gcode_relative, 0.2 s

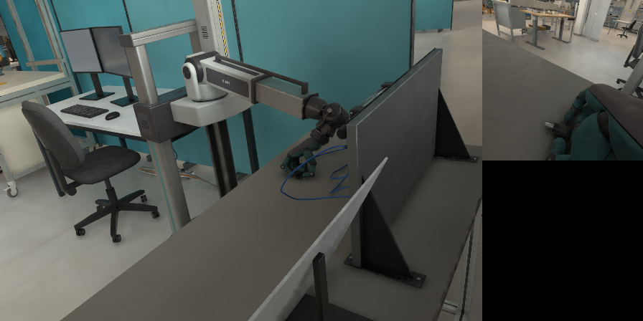R 669 -189 -3, 21 -43 -88, -90 -44 0, 10, tips 18 27 104, 18 68 104, 7 36 87, -9 31 78, -18 32 70. Base. Camera 1387 -1028 592, -69 59 -42, 69 70 -15

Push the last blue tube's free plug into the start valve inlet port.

G91 G1 X-0.3 Y-0.3 Z-1.1 A0.0 B0.0 C0.0 S8.7
M100 (thumb) 0.1 2.7 -0.8
